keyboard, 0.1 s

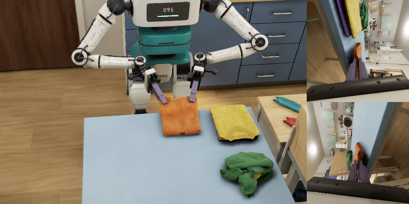R 71 1170 1329, 45 25 -86, -3 96 26, 8. L 200 1171 1345, -23 25 -94, 4 -96 -26, 8. Base. Camera 2037, 1 66 75, 100 -2 0

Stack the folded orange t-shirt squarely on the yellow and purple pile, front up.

R> r9 s3 i3 x3 L> r9 s3 i3 j1 x1
